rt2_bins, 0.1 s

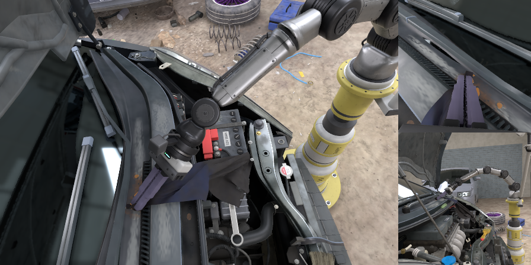R 696 372 975, 69 50 -52, 60 -80 3, 2. Camera 528 547 1458, 5 -57 -82, -99 8 -11

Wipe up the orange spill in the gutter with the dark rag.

0 128 125 128 128 128 128 255
